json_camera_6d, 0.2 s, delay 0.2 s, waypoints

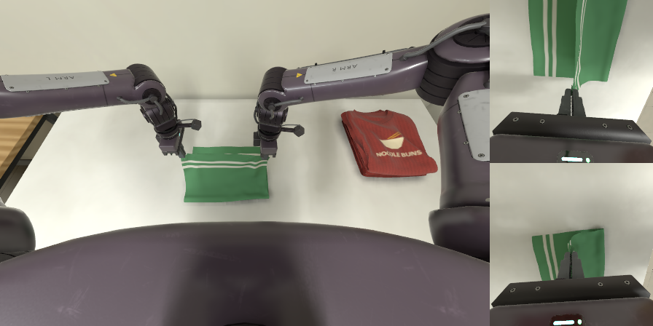R 71 -27 656, 0 51 86, 0 86 -51, 2. L -228 -33 660, 0 51 86, 0 86 -51, 2. Base. Head 0 62. Camera 1512, 0 -47 -88
{"right": {"position": [0.071, -0.027, 0.656], "rotation": [1.000, 0.002, 0.002, -0.001, 0.859, -0.512], "gripper": 0.002}, "left": {"position": [-0.228, -0.033, 0.660], "rotation": [1.000, -0.002, -0.003, 0.000, 0.862, -0.507], "gripper": 0.002}, "base": [0.000, 0.000, 0.000], "head": [0.001, 1.081]}

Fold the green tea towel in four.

{"right": {"position": [0.071, -0.031, 0.670], "rotation": [1.000, 0.001, -0.001, -0.001, 0.859, -0.512], "gripper": 0.000}, "left": {"position": [-0.228, -0.039, 0.673], "rotation": [1.000, -0.001, -0.003, 0.000, 0.863, -0.506], "gripper": 0.005}, "base": [0.000, -0.001, 0.000], "head": [0.001, 1.077]}
